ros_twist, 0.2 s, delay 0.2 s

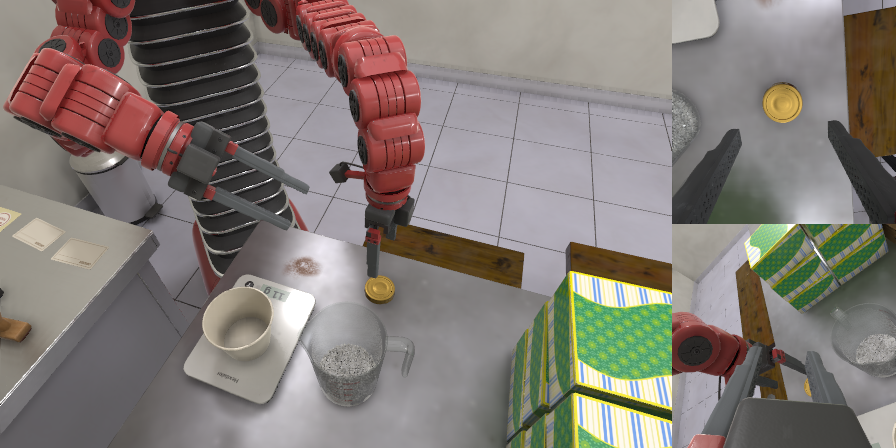R 741 1 334, 44 72 -54, 32 -68 -66, 40. L 719 156 125, 0 0 -100, -66 76 0, 80. Camera 1099 -82 695, -62 25 -74, 41 91 -4

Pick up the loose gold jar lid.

right_twist: {linear: {x: 0.000, y: -0.005, z: -0.043}, angular: {x: 0.00, y: 0.00, z: 0.00}}
right_gripper: {position: 0.040}
left_twist: {linear: {x: -0.003, y: -0.002, z: -0.041}, angular: {x: 0.00, y: 0.00, z: 0.00}}
left_gripper: {position: 0.080}
